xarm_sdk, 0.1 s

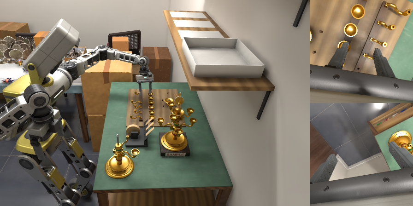R 280 -319 348, 0 0 -100, 0 100 0, 110. L 445 431 126, 15 -32 -94, -90 -43 0, 53. Base. Camera 735 -818 966, -14 80 -58, 98 21 5
right.set_servo_cartesian([279.6, -319.4, 347.9, 180.0, 0.0, -180.0])
right.set_gripper_position(850)
left.set_servo_cartesian([445.2, 431.2, 126.3, -180.0, -20.7, -64.6])
left.set_gripper_position(409)
base.move(0.0, 0.0, 0.0)

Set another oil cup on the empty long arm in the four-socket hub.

right.set_servo_cartesian([279.7, -319.3, 347.9, 180.0, 0.0, -180.0])
left.set_servo_cartesian([445.2, 484.9, 115.2, -180.0, -21.2, -59.6])
